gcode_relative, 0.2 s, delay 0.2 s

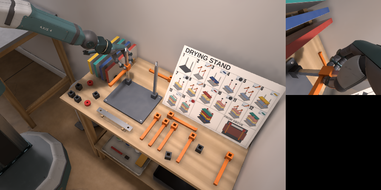R 449 613 143, 50 3 -87, -3 100 1, 20, tips 15 29 124, 24 64 125, 6 64 125. Base. Camera 933 39 874, -34 51 -79, 82 57 1

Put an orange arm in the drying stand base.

G91 G1 X-0.1 Y0.1 Z-22.2 A0.0 B0.0 C0.0 S4.8
